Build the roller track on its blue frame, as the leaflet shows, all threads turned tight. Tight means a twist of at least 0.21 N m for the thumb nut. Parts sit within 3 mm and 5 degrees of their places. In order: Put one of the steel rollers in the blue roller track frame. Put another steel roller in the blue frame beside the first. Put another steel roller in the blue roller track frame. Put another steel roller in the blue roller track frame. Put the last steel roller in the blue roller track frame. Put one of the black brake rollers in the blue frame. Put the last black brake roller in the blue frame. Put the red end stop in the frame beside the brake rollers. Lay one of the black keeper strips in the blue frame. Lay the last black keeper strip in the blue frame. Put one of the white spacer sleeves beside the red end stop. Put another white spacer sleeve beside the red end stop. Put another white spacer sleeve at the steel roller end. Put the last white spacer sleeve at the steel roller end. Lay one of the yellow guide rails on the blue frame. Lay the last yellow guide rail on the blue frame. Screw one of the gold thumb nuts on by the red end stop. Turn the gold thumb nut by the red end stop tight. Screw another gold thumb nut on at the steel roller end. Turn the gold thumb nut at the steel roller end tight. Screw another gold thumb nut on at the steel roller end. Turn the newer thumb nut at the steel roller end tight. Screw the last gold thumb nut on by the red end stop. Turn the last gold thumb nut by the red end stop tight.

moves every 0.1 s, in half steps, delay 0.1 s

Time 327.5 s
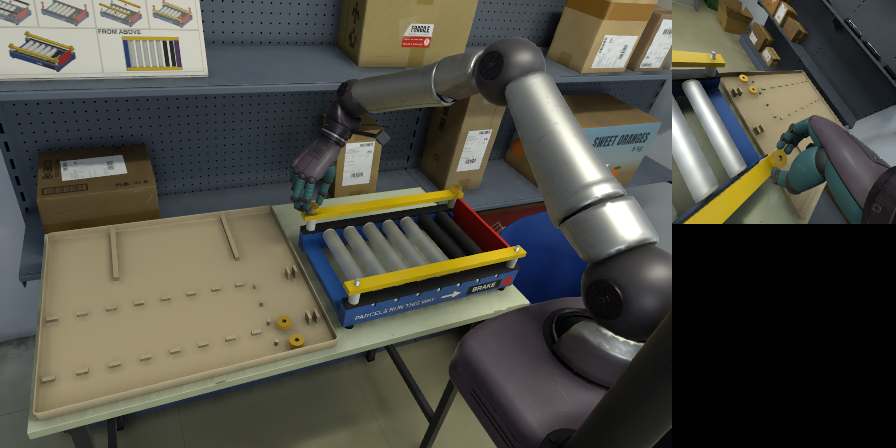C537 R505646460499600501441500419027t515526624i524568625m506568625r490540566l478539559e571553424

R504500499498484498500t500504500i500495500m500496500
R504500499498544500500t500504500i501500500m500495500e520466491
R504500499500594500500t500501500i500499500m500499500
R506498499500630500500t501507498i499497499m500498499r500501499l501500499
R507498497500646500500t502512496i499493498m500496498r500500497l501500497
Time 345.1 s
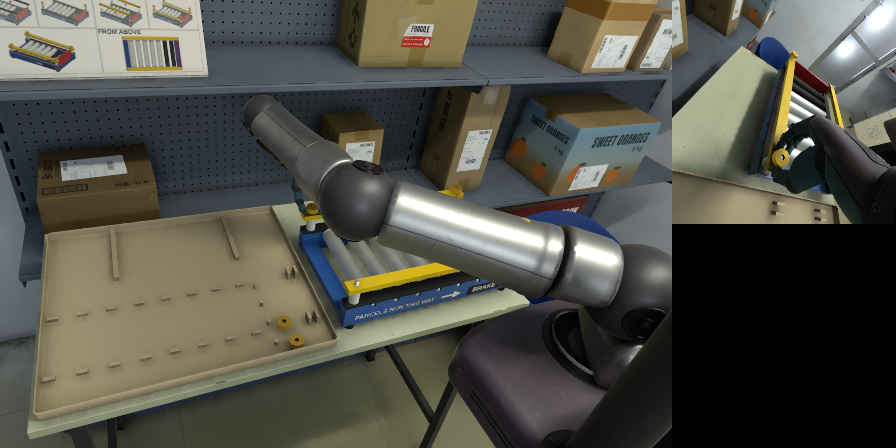C537 R505647459499600499597501526028t515526624i524570625m506568625r490543556l478542551e517584373

R507494497504356501500i500500501m500503500r500498507l501498505
R509494497504356501500i500498500r500500504l500499503
R509496497506356501500m500499500r500500504l500500502
R509498497506362501500r500500502l500500502
R509500497506370501500r500500502
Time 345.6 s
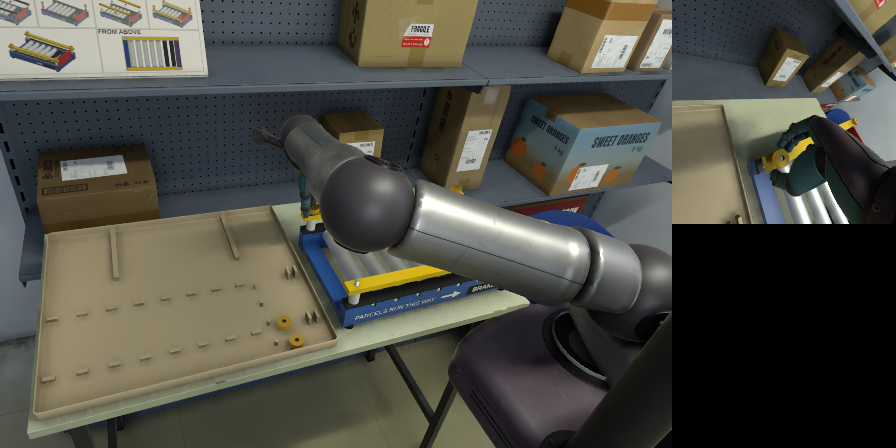C537 R505647459499600497535503593034t515523624i524571625m506572625r490541563l478540556e516570352

R507498497506384501500r500500502
R504494499506398501500l501500502e636332646
R500492498504410501500r500499501
R498492498504416503500m501502501r500499501e661400664
R500488500504420503500l500499501
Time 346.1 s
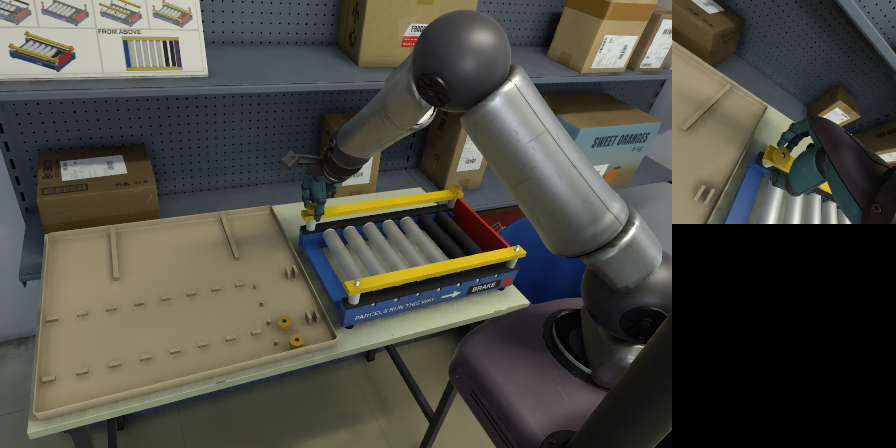C537 R506648459501600498465502593033t515523624i524571625m506571625r490541566l479540559e536537372

R502486502504420503500
R501486504502418502500
R501486504501412504500e643506623
R501490504499394504500e627528612
R501492504499376504500e602546604
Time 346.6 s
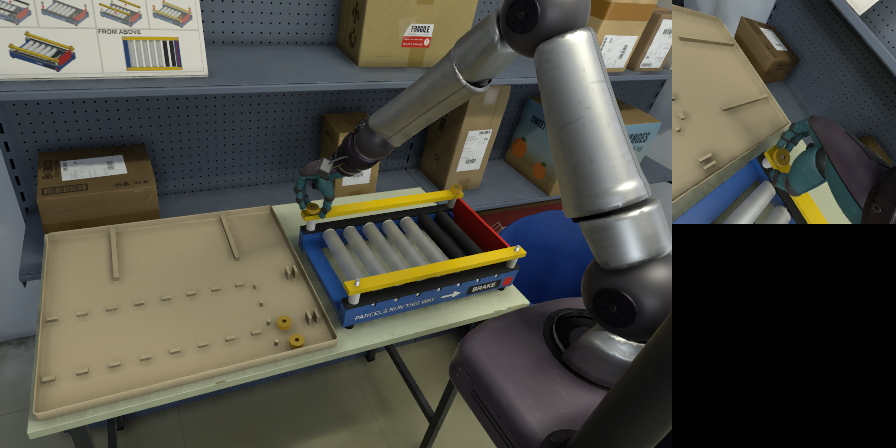C537 R506647459501600500421501561034t515523624i524571625m507571626r490540566l478539560e565528400

R503496505499364504500e572564596
R505496505499358504500
R508500503500356502500
R508500501498354502500
R510502501498354500500
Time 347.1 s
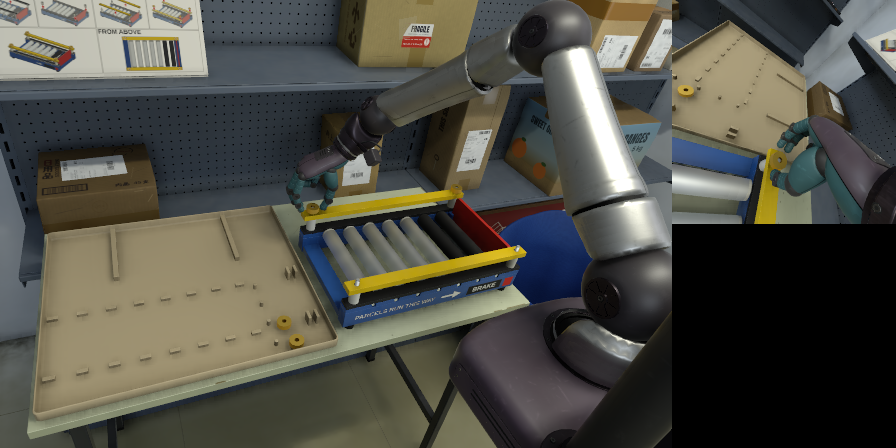C537 R505646460500600501403500476034t515523624i524571625m507571626r490540566l478539560e578538417

R510502501498364500500t500504500i500496500m500494500
R508502499498382498500
R508502499498410498500t500504500i500496500m500494499
R506500499498442498500t500504500i500496500m500494499
R504500499498484498500i500501500m500499500
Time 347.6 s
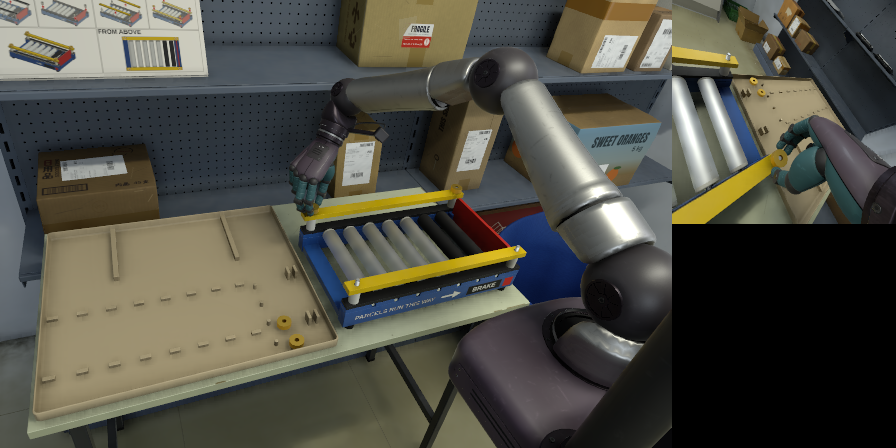C537 R505646460499600500450500414025t515527624i524567625m507566625r490540566l478539560e571557425

R504500499500542500500t500504500i500501500e519466493
R506500499500594500500t500501500i500498500m500498499
R507498497500630500500t501506498i500495499m499495498r500500498l501501498
R507498497500646500500t501511497i499492498m499492497r500500497
R505498497498654500500t502513496i499493498m499493497l501501497
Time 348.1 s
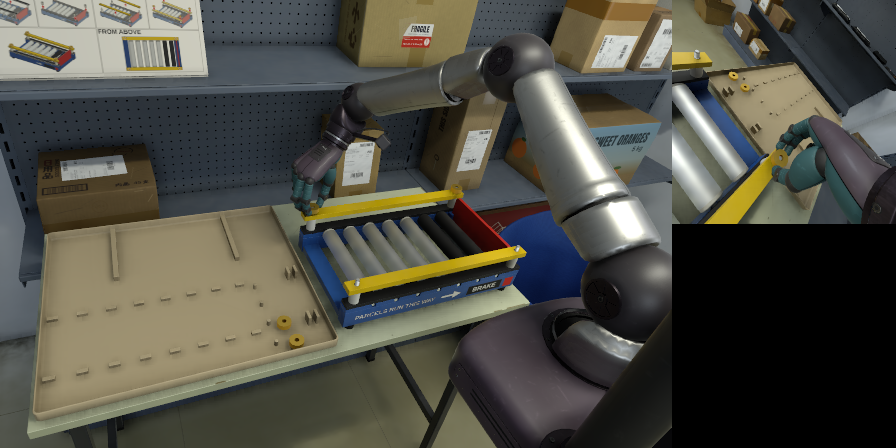C537 R505647460500600500421500439021t514529624i524566625m506564625r490540565l479539559e574552424

R505498497498656500500r500500497l501500497
R505498497500656500500t503513497r500500497
R507498497500650500500m500495499r500500497l500500498
R505498495502634500500r500500497l500500498
R505498495502618500500
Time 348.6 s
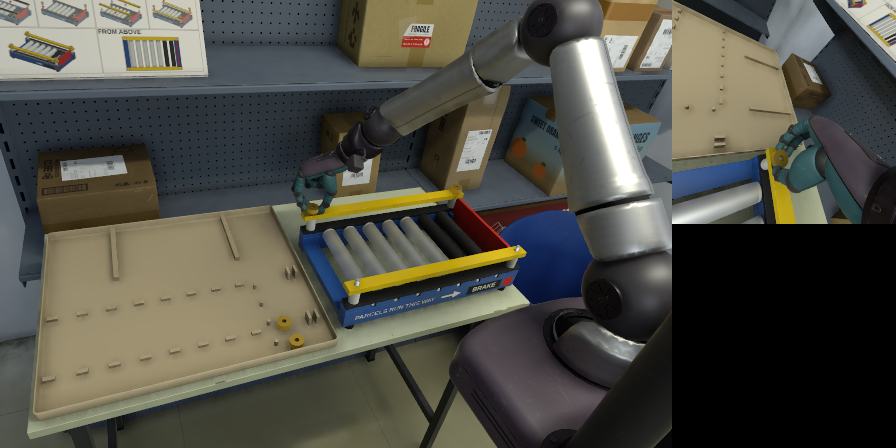C537 R506647460501600499406501533019t514530624i524564625m506563625r490540561l479540555e578533412

R505500495502604500500t503513496m500494498r500501497l500501498
R503500494500594500500
R503500496500586500500e337516350
R501498496502582500500t503511497i499492498r500501498l500501498
R501498496502580500500e335574331
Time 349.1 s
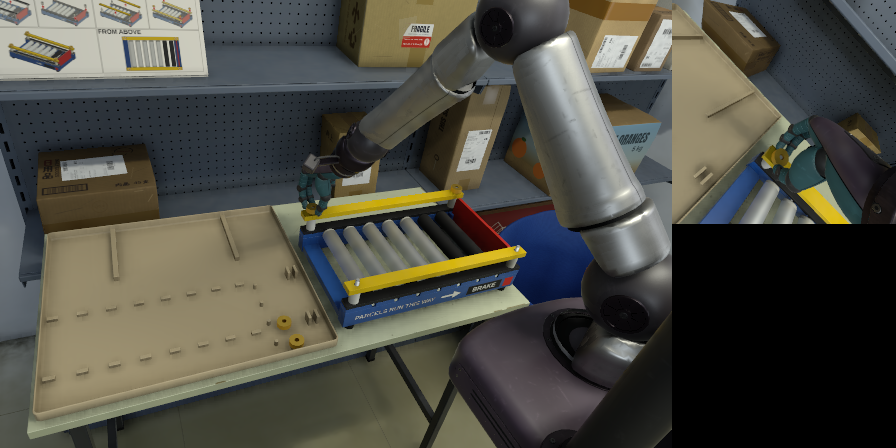C537 R506647459500600498445502584019t514531623i524566625m506564625r490541558l478541553e555528390

R500498498502586500500e333616321
R500498498502594498500i498492498r499502499
R498496498502602498500
R496494497502616498500
R494494497504630499500
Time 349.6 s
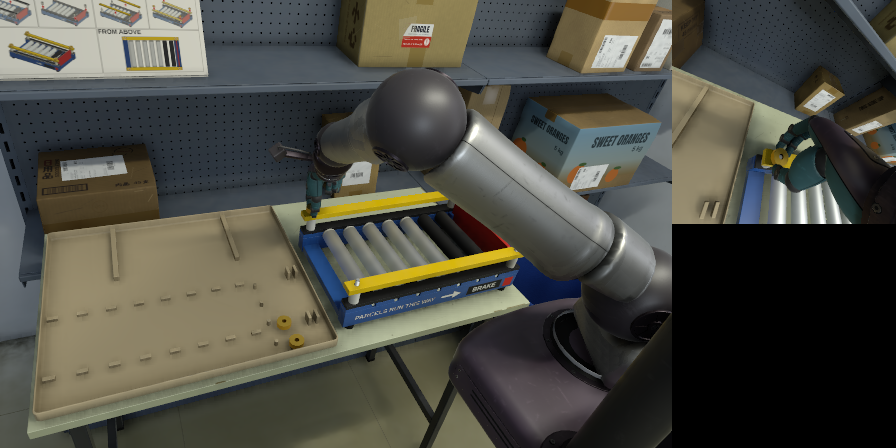C537 R506647459500600497501503600019t515531624i524566625m506563625r490543556l478541551e525549359

R496494499505642497500
R496496499505650497500
R498496500503654496500
R500496500503654496500
R500496502501654496500
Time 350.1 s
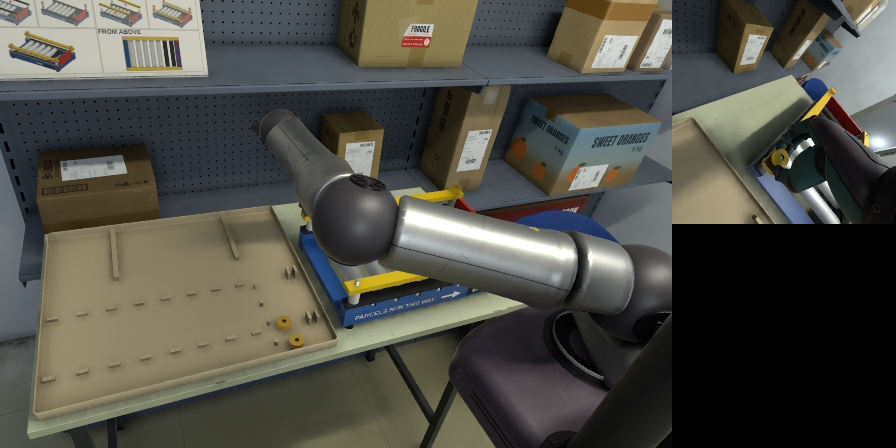C537 R505647459498600499581502559019t513530624i524565625m506563625r489543556l478541551e515579356

R502496502501646496500e544536677
R504494501501610496500
R504494501500566498500
Rt506512497
hold
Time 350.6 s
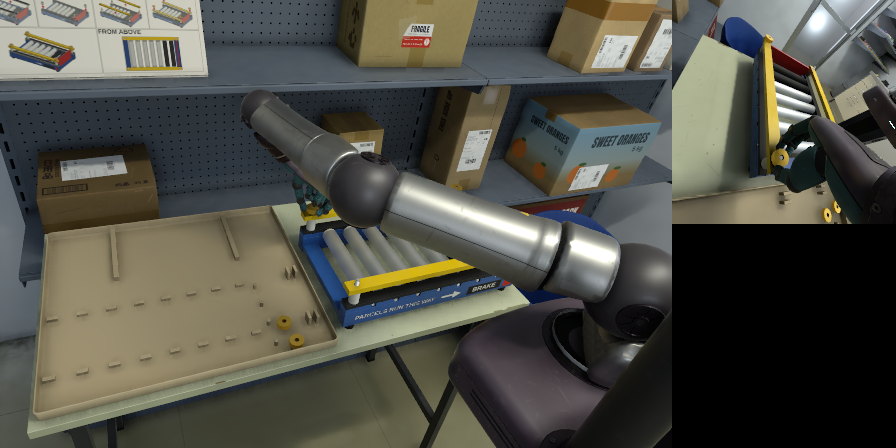C537 R505647459500600500599500487019t513531624i524565625m506564625r489543556l478541551e520586383

hold
hold
R502496500500500500500t503509497i499494498m500495498
R502496500500492500500t501503499i500498499m500499499
R502496500502458500500t500499500i500501500m500501500
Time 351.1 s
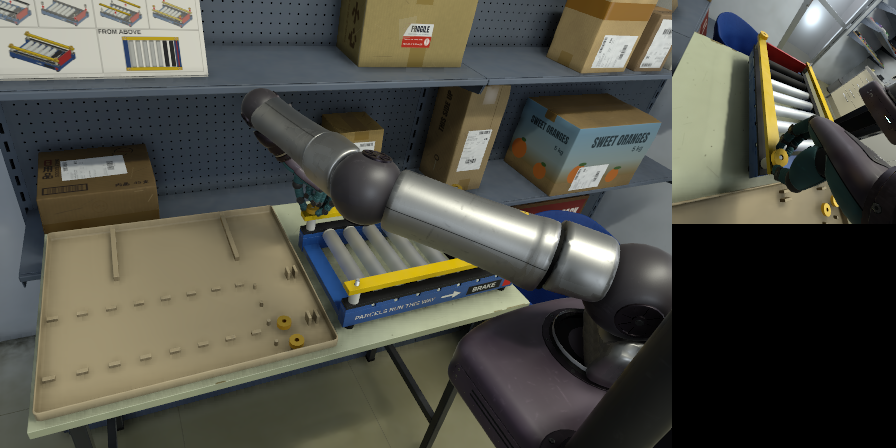C537 R505647459500600499599500485019t515530624i524565625m506563625r489543556l478541551e521586385

R502496500502418502500t500497500i500503500m500503500e465492396
R502496498502384502500t500495500i500505500m500505500
R503496496502366500500t500494500i500506500m500507500r500498504l500499504
R505496497502358498500i500503500m501506499r500499503l500499503
R505496495502356498500m501503500r500498507l501498506e495440372
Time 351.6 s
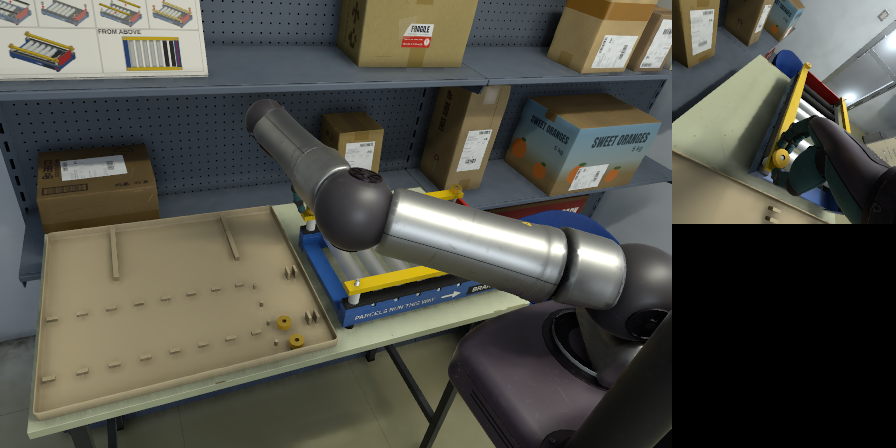C537 R505647460498600499594502533030t514525624i524571625m506569625r490543557l478541552e516583367

R507496495502356498500i500499500r500500504l501500503
R507496495504358499500m500499500r500500504l500500503
R507498497504364501500m500499500r500500502l500500502
R507500497504370501500t501500501r500500502
R507500497504384501500
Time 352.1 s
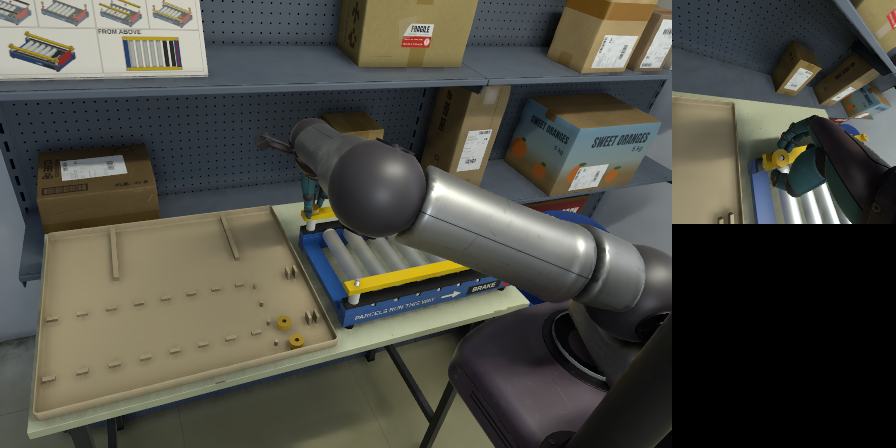C537 R505647459499600497528503596034t514523624i524571625m506572625r490541563l478540557e518565351

R505496497506398501500r500500502l501500501e629328639
R501494496506410503500e643360653
R498492498504418503500m500502501r500499501
R500488500504422503500
R502486502502422502500e667452655
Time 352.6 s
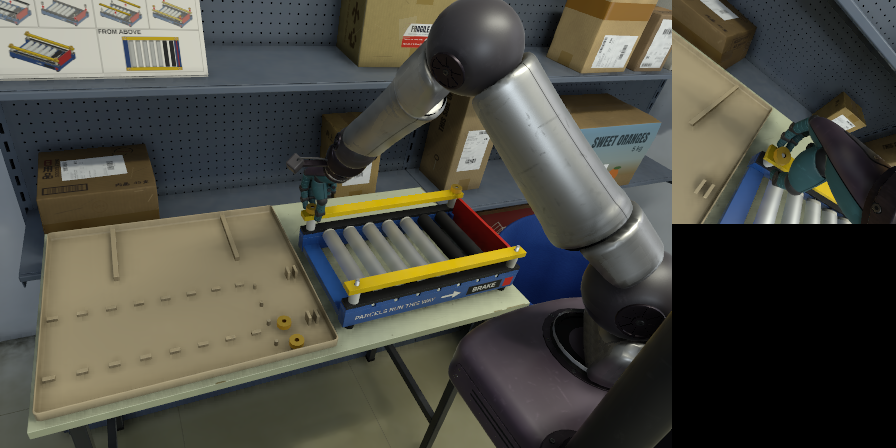C537 R506648459501600498457502590033t515523625i524571625m506571625r490541566l479540559e540534376

R501486504502422502500e652478634
R499488504501416504500e634500615
R499490504501398504500
R501492504501380504500
R503494505499366504500
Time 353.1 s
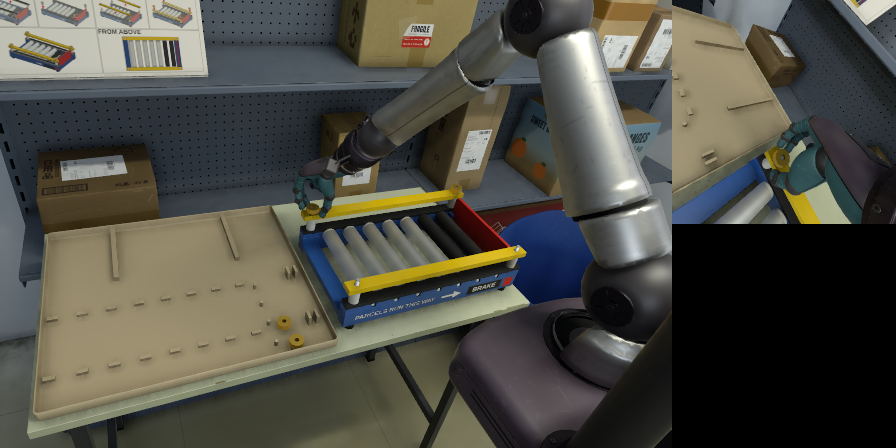C537 R506647459501600500415501553034t515523625i524571625m506571625r490540566l479540559e567528401

R506496503500360502500
R506500503498358502500
R508502501498362500500e488590567
R510502501498380500500e474586553
R510502500498406500500t500506500i500496500m500495500
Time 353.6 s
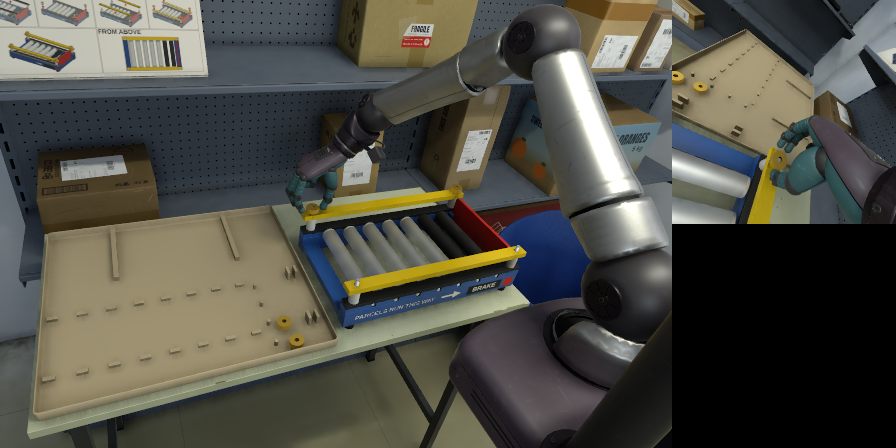C537 R505646460500600501406500465034t515523625i524571625m506571625r490540566l479540559e576540417

R508500499498438500500
R506500499498466500500t500506500i500496500m500495500
Rt500506500i500496500m500495500
R502500498500496500500i500495500m500499500
R502500498500502500500t500502499i500499500m500498499
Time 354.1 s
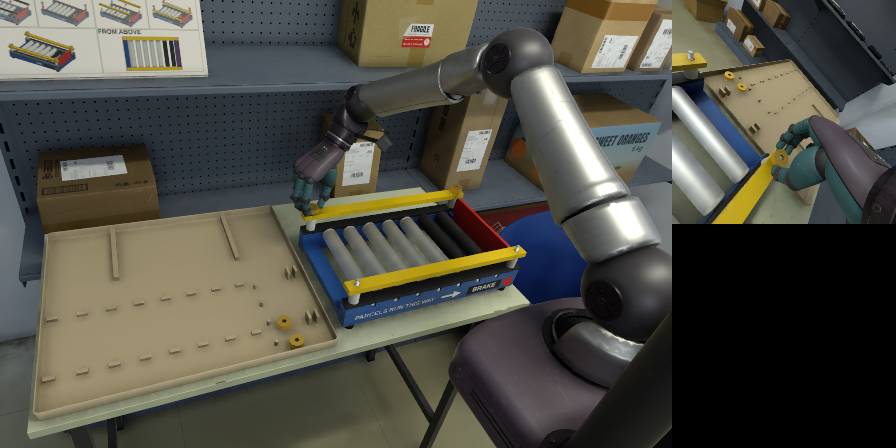C537 R506647460500600500424500435022t515529625i524567625m506566626r490540566l479540559e572549422

Rt501516495i499493498m500492497r500500499l500500499
Rt503530487i498486495m499485493r500500497l500500497
R502498498500502500500t504532486i498484494m499484493
R502498498r500500497
Rt504529487i497485495m500485494r500500497l501501498
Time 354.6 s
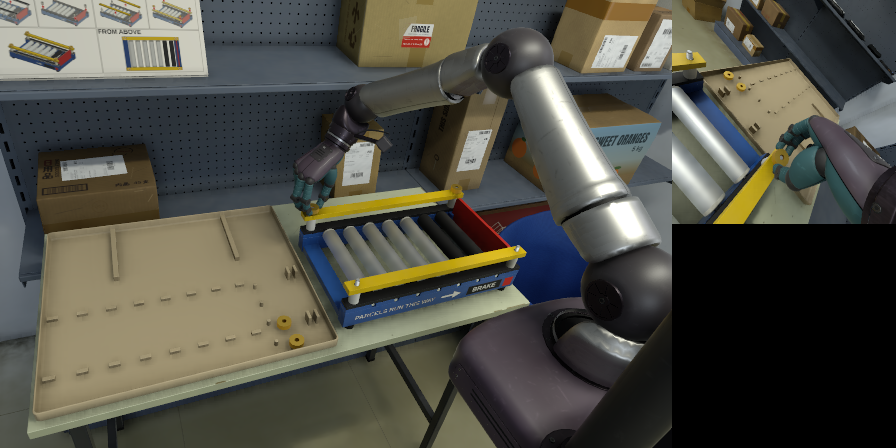C537 R506647460500600500423500436018t515532624i524566625m506565625r490540563l478540557e572549422

Rt504525490i497487496m500487495l501501498
Rr500500497l501501498
Rr500501497l500500498
Rm500488495l500500498
hold
R501498496r500501498l500501498
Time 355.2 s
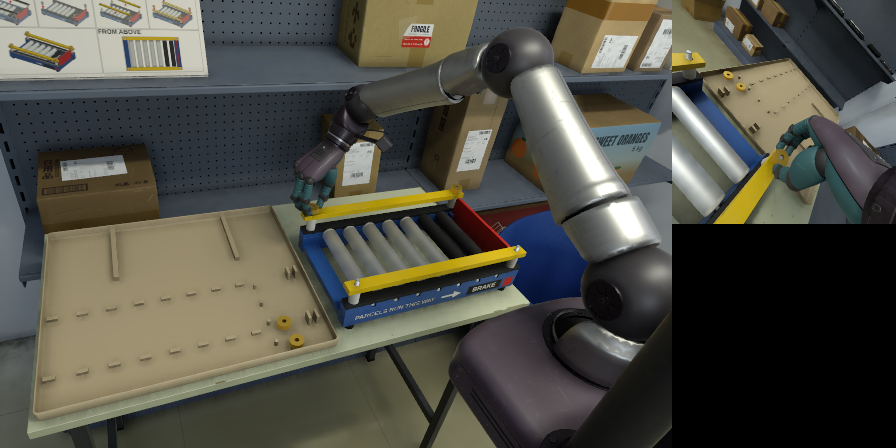C537 R506647460500600500423500436018t515532624i523566625m506564625r490541558l478541553e572549422

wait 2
R501498496500502500500t504529488i498485495m500486494r500501499
R501498496500534500500t505534485i498483494m499484493
R501498496500578500500t505536483i498481493m499483492r500501499
R501496496500620500500
R503496494500642500500i497482494m500484493
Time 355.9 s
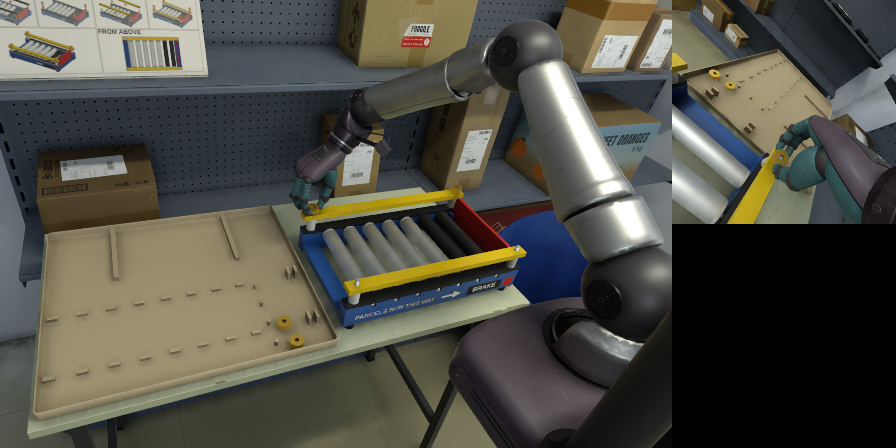C537 R506647460500600500412500453018t515531624i524565625m505563624r490543556l478542551e573546420

R503496496500632500500e505422438
R503498496500606502500
R503498496500580502500
R503498496500564500500
R503498496500558500500
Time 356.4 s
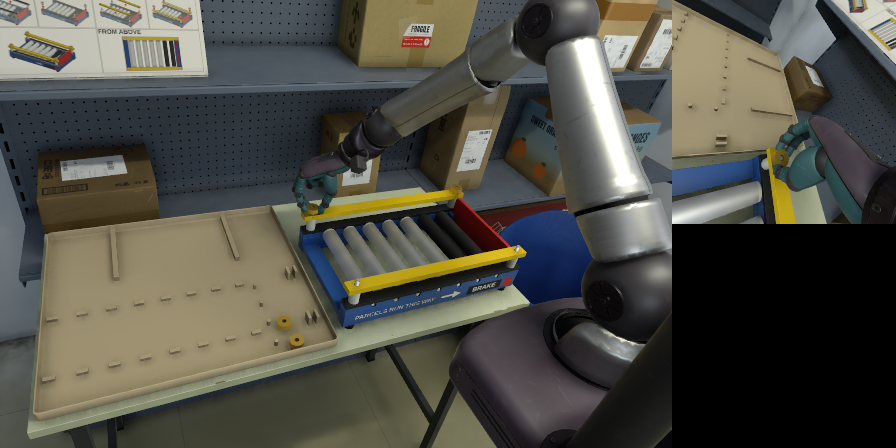C537 R506647459500600499403500525018t514531624i524565625m505564625r490543556l478542551e576533411

R502498498500556500500
R502496498502554500500
R501498496500554500500
R501498496500558500500
R501500496500562500500
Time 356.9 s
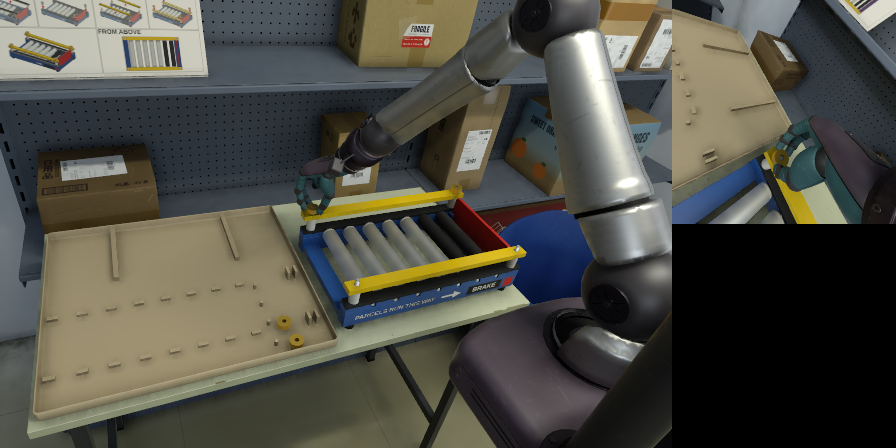C537 R506647459500600499418500558018t514532624i524565625m505564625r490543556l478542551e571529404

R501500496500566498500
R503500496500568498500t507536483
R503500496500568498500
R503500496500568500500
R501500496502568500500i497481493
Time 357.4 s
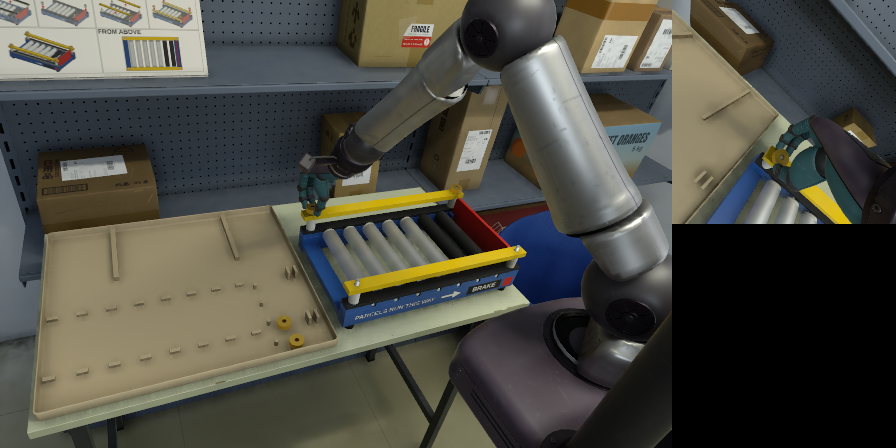C537 R506647459500600499450501587017t515532624i524566625m505564625r490543556l478542551e550529386

R500498498502568500500
R498498498502568498500
R498498498502568498500
R498498498502570498500e419654397
R498498498502570498500
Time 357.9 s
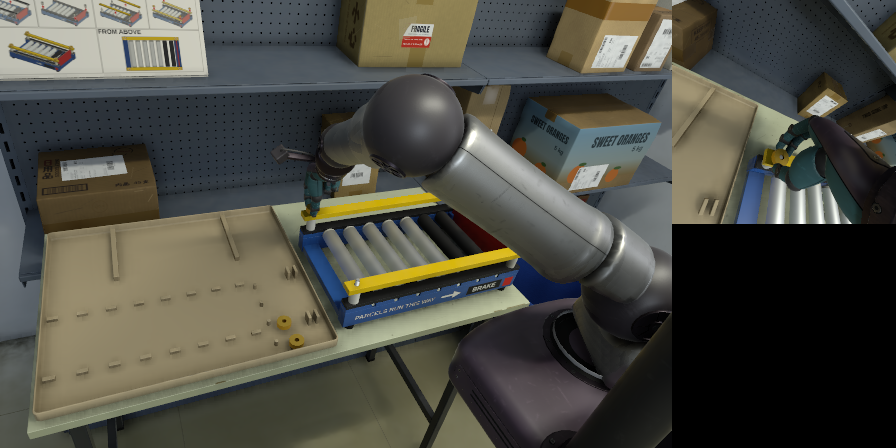C537 R506647459499600499492501600017t515532624i524566625m505564625r490543556l478542551e524550358

R498498498502570498500
R500498498500570498500
R500498498500570498500e477600490
R500498498500570500500
R500498498500568500500
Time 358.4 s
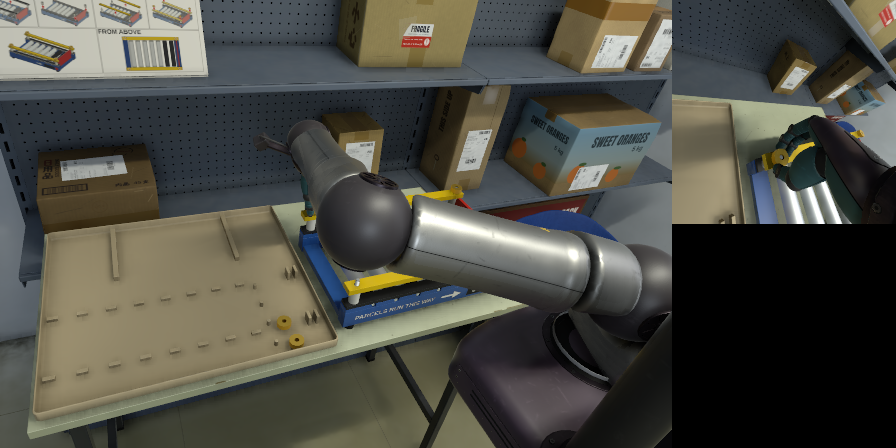C537 R505647459500600499537501593017t514532624i524565625m505564625r490543556l478542551e516573348

R502498498500568500500
R502498498500568500500t508534484i497480493
R502498498500568500500e496544552
R502498498500570500500
R502498498500568500500
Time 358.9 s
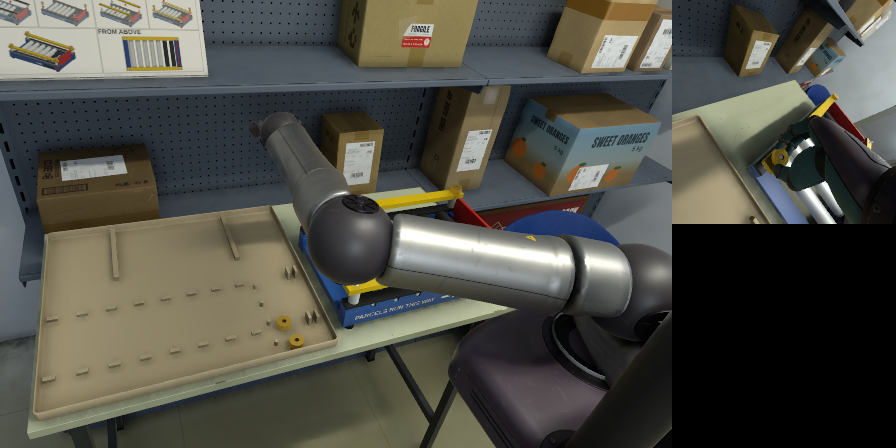C537 R505647459500600500573500568017t512533624i525565625m506565625r490543556l478542551e514584353

R502498498500560500500
R504498499498546500500t511534484m500481492
R504498499498534500500
R504498499498528500500t513534483i495481492
R502498498500526500500
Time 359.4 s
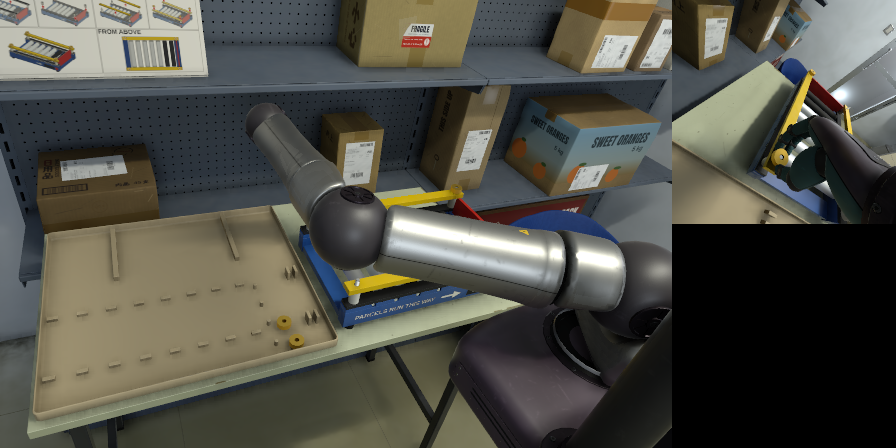C537 R505647459500600500592500540017t511533624i526564625m507565625r490543556l478542551e515587363

R502498498500524500500
R502498498500524502500
R502498498500524502500t514535483m498481491
R502498498500498500500
hold
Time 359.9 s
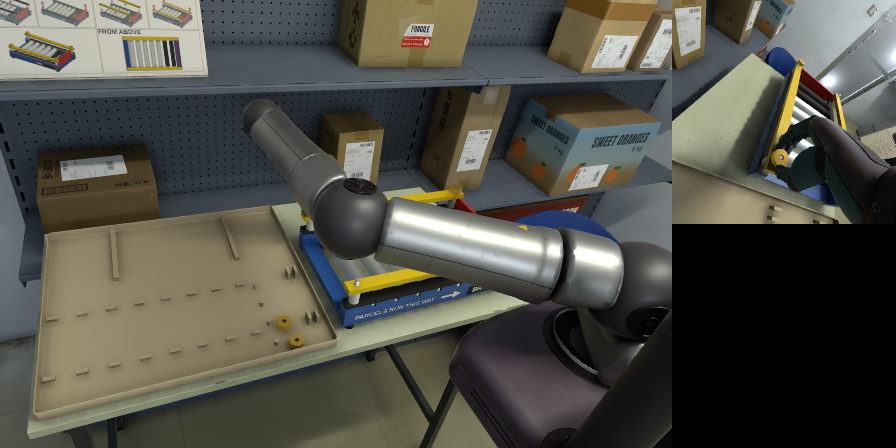C537 R505647459500600500596500527017t511532624i524564625m508565625r490543556l478542551e515587368

Rt516536483
hold
hold
R502498500500500500500t512528489i497485495m498486494
R502498500500498500500t504510497i499495498m499495498
Rt500499500i500501500m500501500
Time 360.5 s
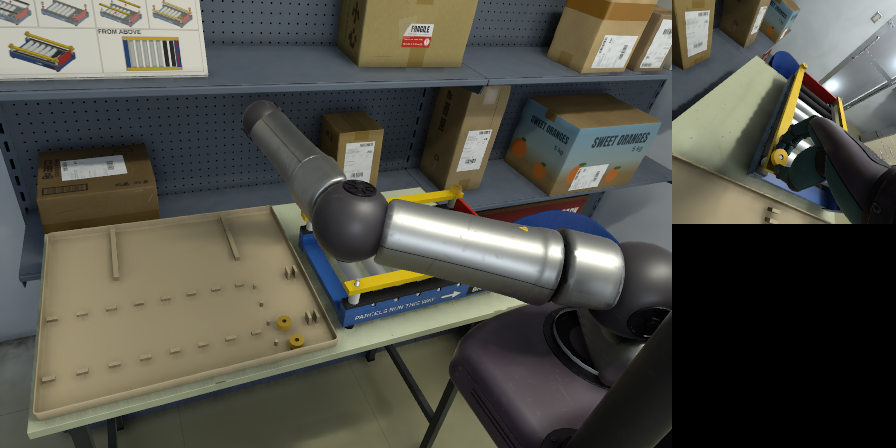C537 R505647459501600500595499532018t512532624i524565625m507565625r490543556l478542551e515587367

R502498498500498500500t500497500i500503500m501503500
R502498498500496500500t501495500i500505500m501505500
R502496498t503490500i500509500m500507500r500500503l501498502
R502482498t503492500i500507500m499505500r500499504l501498505
R504468499t502496500i500501500m499501499r500498507l500499504
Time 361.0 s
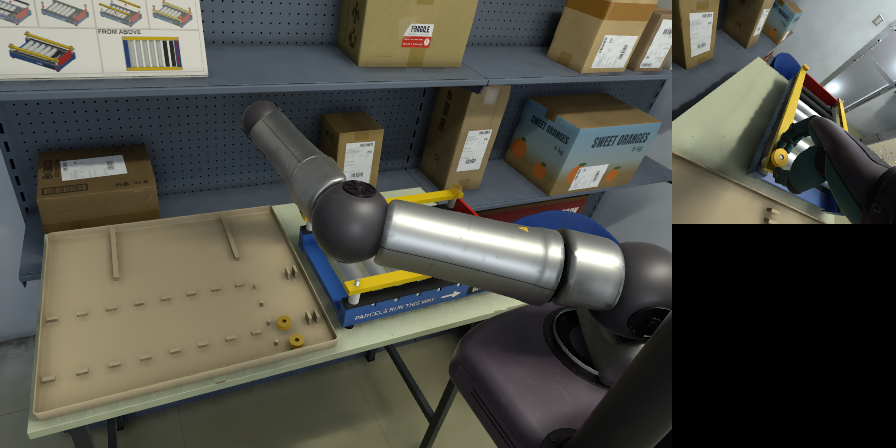C537 R505647459501600500594499534029t513526624i524570625m508570626r490543556l478541551e515587366

R503460494500498502500m499499499r500499504l500499503
R502462488500494500500m500499500r499501503l500500502
R498470473500486500500r500500502
R494480457502476500500r500500502l500500502e493492428
R493488436500466500500e492492404
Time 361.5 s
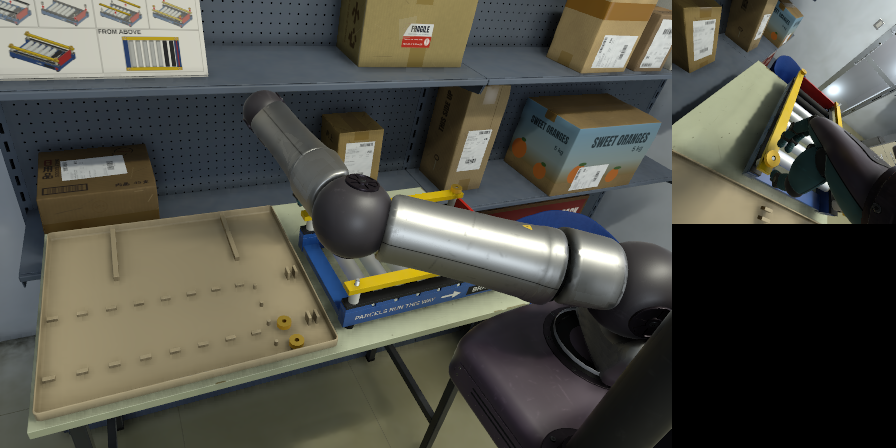C537 R505642458501600500593500536035t514522624i524572625m506572625r490542563l478539556e515583364

R492492420500458500500r500500502l500500502e496494382
R489496409500452500500r500499501e503484371
R490500405500450500500r500499501l501500501e510486370
R488504403500448500500
R490508405500448500500
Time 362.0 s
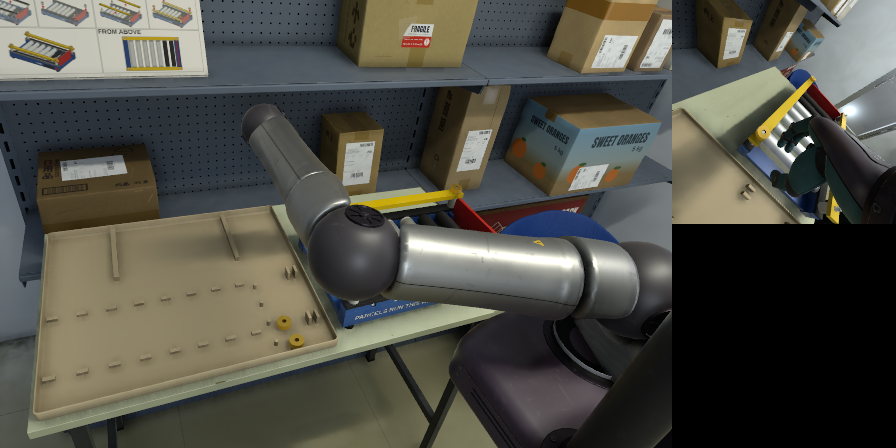C537 R502640444500600500580500560035t514522624i524572625m507572625r490540565l478539559e515581342

R488512405500448500500
R488514405500450500500
R488520403500450500500
R490524403500450500500e546486396
R490532407500450500500e547492404
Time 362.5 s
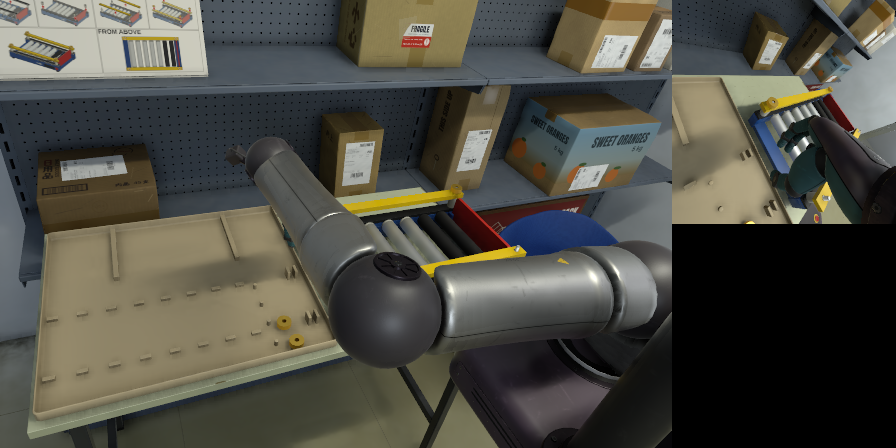C537 R500642426500600500555500583035t514522624i524572625m507572625r490540566l479539559e520577320

R491536414500454500500
R492540422500458500500
R492544432500464500500
R493556440500468502500
R494566446500472500500
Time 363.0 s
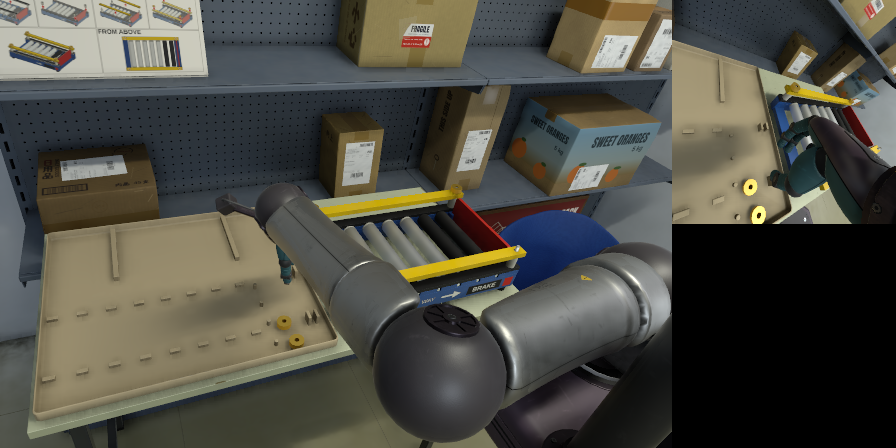C537 R498648411500600500530500595035t514522624i524572625m507572625r490540566l479539559e529575304

R496572459500478500500
R498572471500484500500e504532486
R500558484
R501542492
R501524496
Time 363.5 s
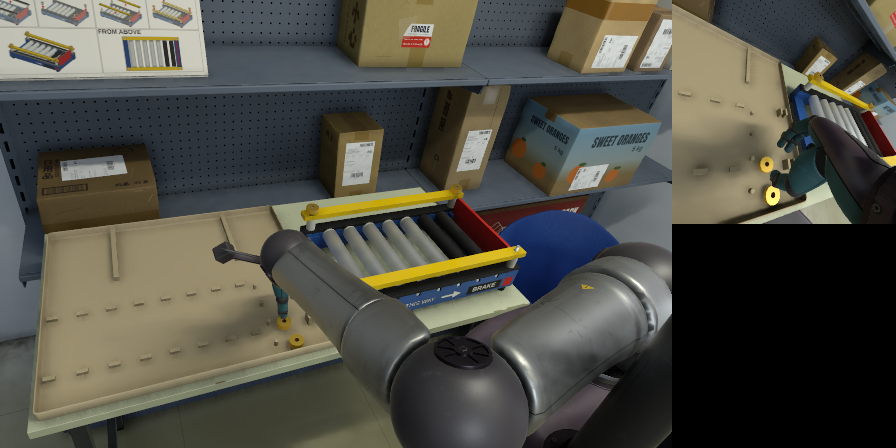C537 R496661402500600500514500599035t514522624i524572625m507572625r490540566l479539559e531579299

hold
hold
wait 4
R502500502
hold
hold
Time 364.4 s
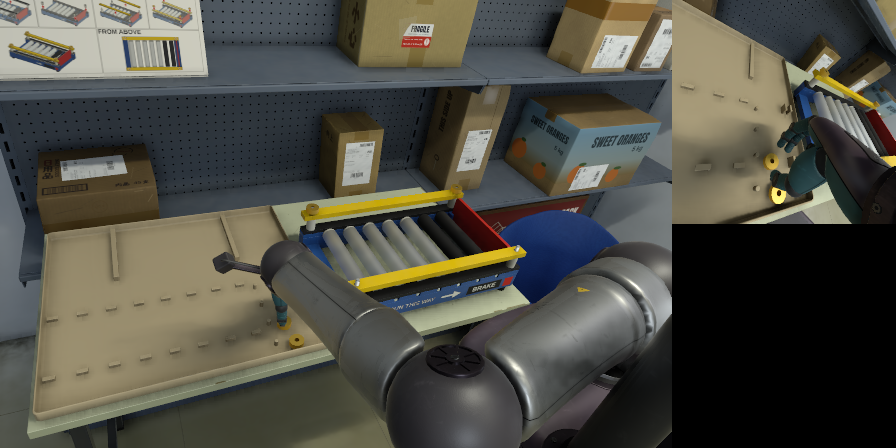C537 R496665401500600500513500599035t514522624i524572625m507572625r490540566l479539559e531580299

hold
hold
R504508501
R504518503
R504530503
R502534502
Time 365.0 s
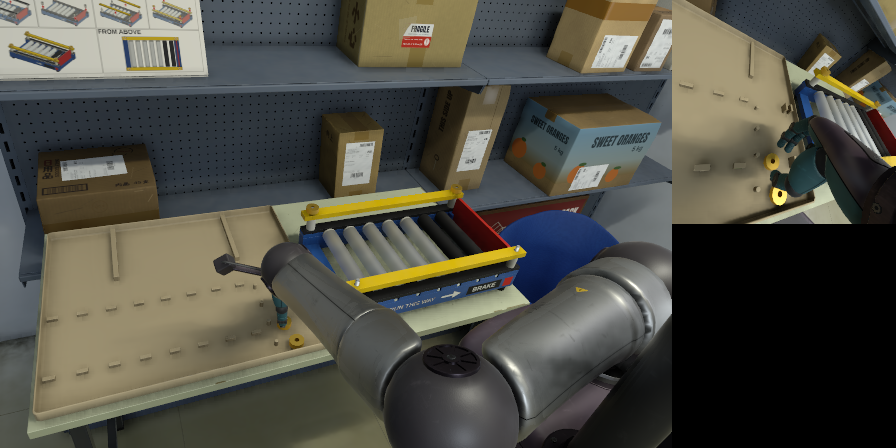C537 R497667402500600500513500599035t514522624i524572625m507572625r490540566l479539559e531581300

R502532500
R500526500
R502520498
Rt501504500i500497500m500495500
R502506500
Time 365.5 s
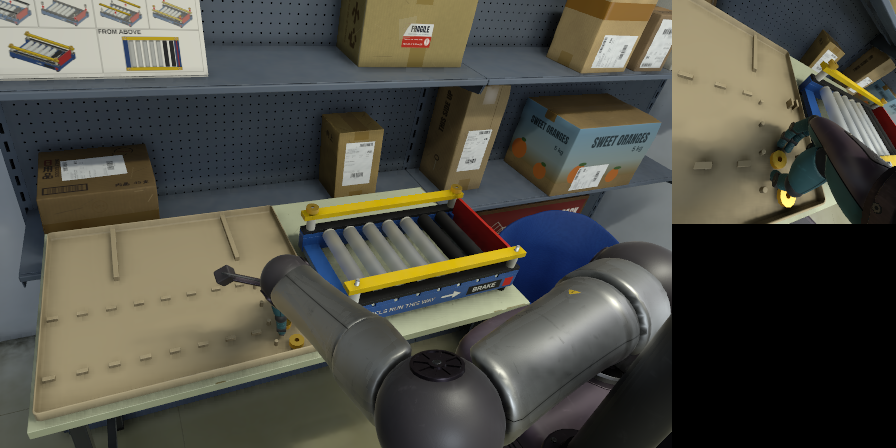C537 R496673402500600500513500599035t515522624i524572625m507572625r490540566l479539559e530584301

Ri500496500m500495500
R502502500t500503500i500497500m500495500
Rt500503500i500497500m500495500
R502500500t500503500i500497500m500495500
R502496500t500499501i500497501m499500500
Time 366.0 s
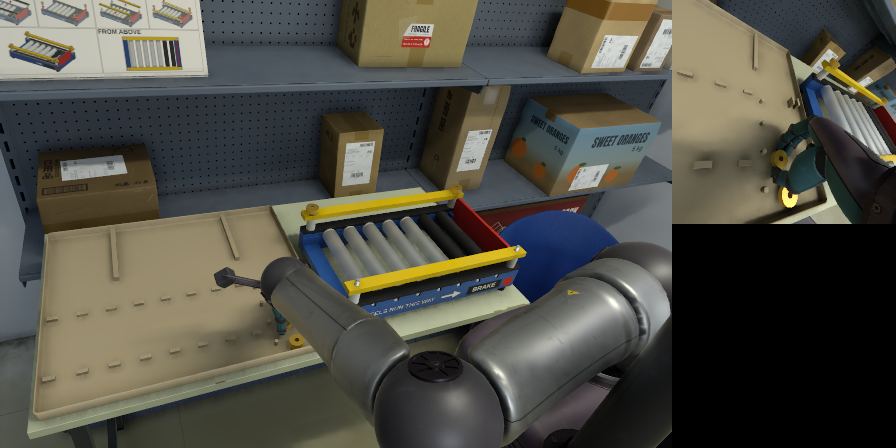C537 R497673402500600500513500599024t515526624i524566625m507564626r490540566l479539559e529584301

R502482500t500498500i500497500
R502462500i500496500m500501499e507484491
R502440500500498500500i500494500e509472491
R504428501500496500500
R506432501500492500500i500495500
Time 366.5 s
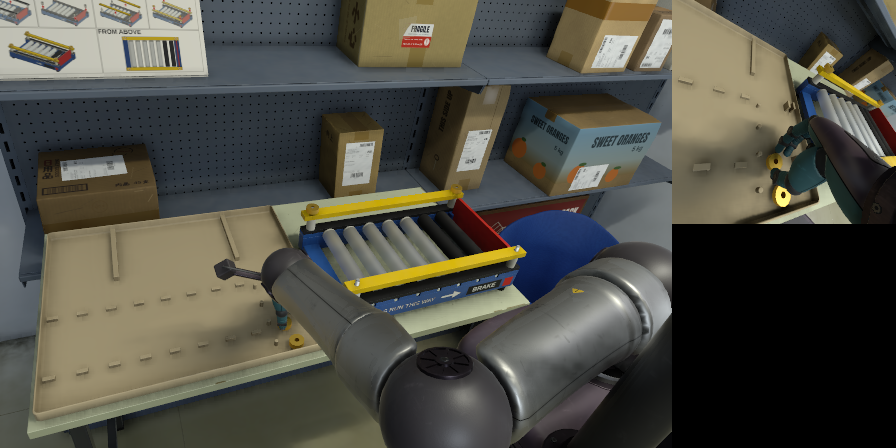C537 R497668402500600500513500599023t515525624i524560626m506564625r490540566l479539559e530582300

R510442501500486500500i500494500
R516452502500476500500i500494500
R522458503500468500500i500494500
R528460504500460500500t500505500i499498499m500499500
R532462505500454500500t500510498i499497498m500496499r500500498l500500499
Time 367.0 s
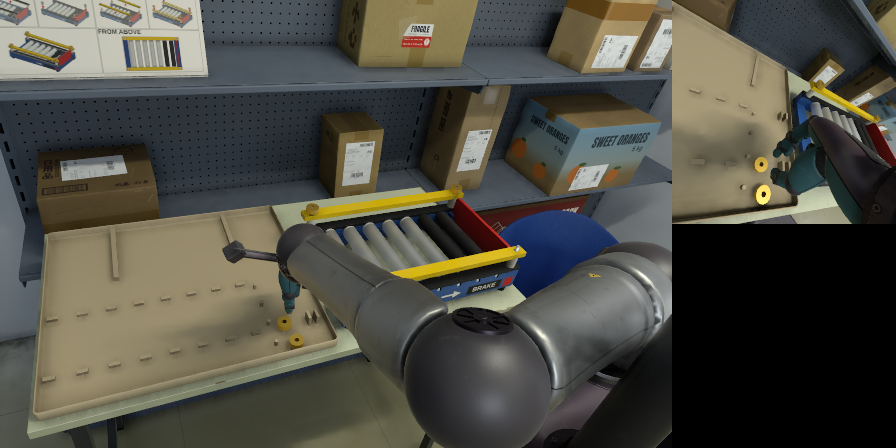C537 R498658402500600500502500600019t515525624i524553626m506565625r490540566l479539559e533570300

R534464505500448500500t500506500i500498500m500496500r500500501l500500501
R536468505500446500500t500504501m500496501r500500501l500500501
R538472506500446500500t500502501m500497501
R538472506500446500500t500504500m500496500
R536470505502444500500t500506500m500494500e598340735
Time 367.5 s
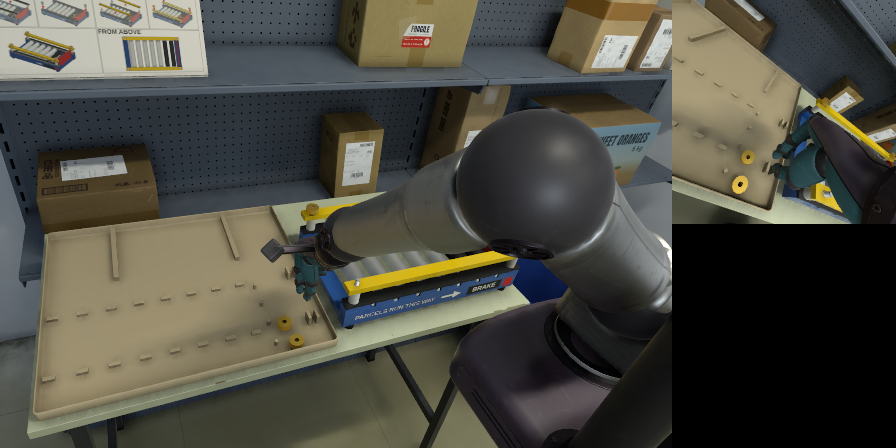C537 R505652403501600499467501594007t515533625i524550626m506559626r490540566l479539560e538540318

R529464506502444502500t500505500m500495500
R528464504503444505500t500505500m500495500
R526468504501444504500t500505500m500495500
R530472504501444504500t500505500
R530474504500444502500t500505499i499498499m500498499r500500499l500500499
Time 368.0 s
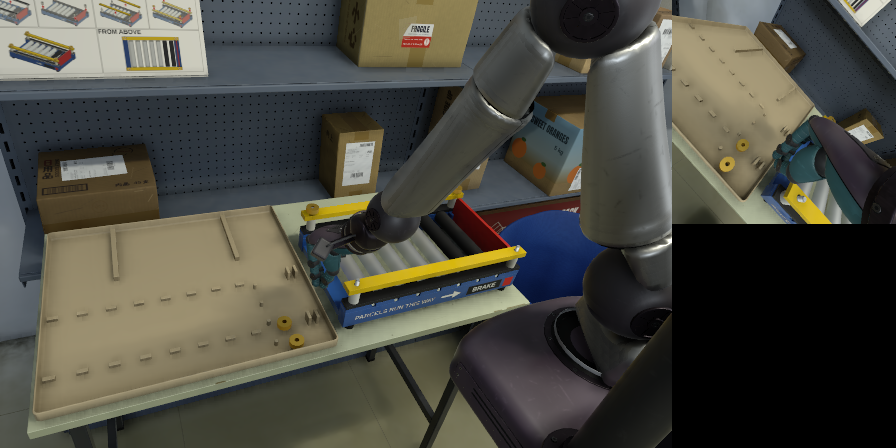C537 R511647404501600500435501576000t515540625i524550626m507551626r490540566l479539560e556516357

R534476505500444502500t500508497i499496498m499496498r500500497l500500498
R534478503500444502500t500507497i499497498m499497498l501500497
R536482503500446502500t500504498i499498499m500498499r500500497
R536482505500446502500r500500497l500500498
R536484505500448500500l500501498
